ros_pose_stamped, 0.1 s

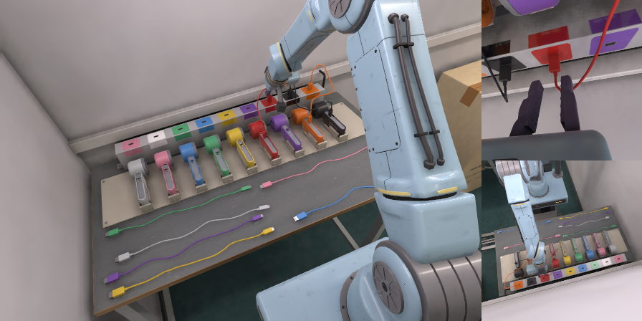R 718 -68 130, 53 0 -85, -1 100 0, 25. Base. Camera 18 260 640, 65 -19 -73, -36 -93 -8
pose: {position: {x: 0.7179, y: -0.0680, z: 0.1301}, orientation: {x: -0.005, y: 0.961, z: 0.000, w: 0.276}}
gripper: {position: 0.0248}
base: {forward: 0.0000, left: 0.0000, turn_left: 0.000}

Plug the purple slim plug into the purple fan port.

pose: {position: {x: 0.7077, y: -0.0676, z: 0.1735}, orientation: {x: -0.004, y: 0.971, z: 0.002, w: 0.238}}
